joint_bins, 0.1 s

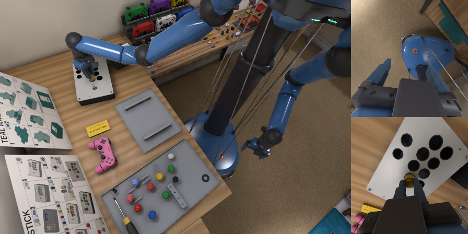R joints 72 38 61 0 -99 15, 261 -757 876, 0 0 -100, -100 -6 0, 23. L joints 0 -40 120 0 -80 0, 180 216 734, 0 0 -100, 0 -100 0, 94. Torso joints 688. Base. Camera 709 -83 1734, -45 -15 -88, -45 89 8

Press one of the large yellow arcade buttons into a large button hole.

128 128 127 128 129 128 41 128 128 128 128 128 128 255 128 128 128 128
